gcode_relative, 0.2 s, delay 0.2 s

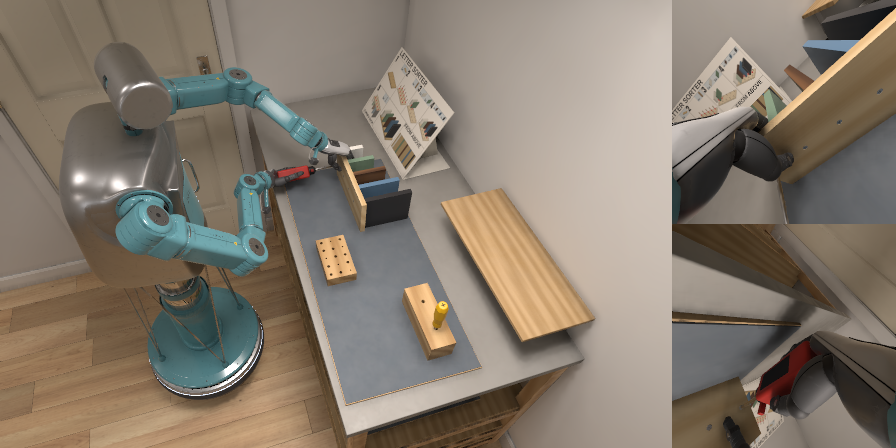R 475 172 70, 99 9 -7, -11 86 -50, 35, tips 7 20 123, 22 68 125, 5 73 126. L 619 145 86, 7 2 -100, -99 -9 -8, 8, tips 15 -45 120, 22 -68 128, 8 -69 128. Base. Camera 302 -980 1219, 16 61 -78, 97 -26 0

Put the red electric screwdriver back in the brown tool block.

T1 G91 G1 X-7.7 Y0.5 Z0.3 A0.0 B0.0 C0.0 S20.7
T2 G91 G1 X0.2 Y-0.2 Z0.6 A0.0 B0.0 C0.0 S11.8
T2 M100 (thumb) -1.1 5.8 1.8
T2 M100 (index) 0.5 -7.7 1.5
T2 M100 (middle) 0.8 -5.9 1.2
